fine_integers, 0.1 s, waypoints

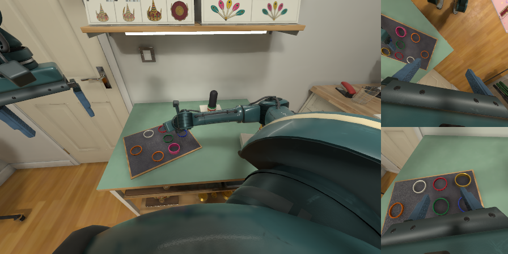R 551 -279 901, 74 -6 -67, -8 -100 0, 74. L 478 49 1151, 0 0 -100, 0 100 0, 110. Base. Head -38 43. Camera 94 -51 1352, 57 -45 -68, -62 -79 0
55119,-27914,90069,28359,-1129,12690,7407,47832,4897,115059,-12,31410,11,11000,0,0,0,-6677,7506

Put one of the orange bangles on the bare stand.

55662,-19532,89328,28981,1245,12954,7408,47844,4900,115106,-13,31413,2,11000,-1,-35,5,-6511,7449
